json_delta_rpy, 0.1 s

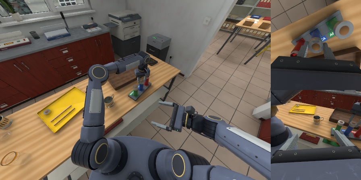R 270 -76 242, 31 88 -36, 95 -29 12, 110. L 597 37 135, 1 0 -100, -37 93 -1, 44. Base. Camera 47 10 686, 62 9 -78, 15 -99 0

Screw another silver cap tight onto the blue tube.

{"left": {"position": {"x": -0.3, "y": 0.2, "z": -0.1}, "rotation": {"roll": 0.1, "pitch": 0.0, "yaw": -10.3}, "grip": 0.31}}
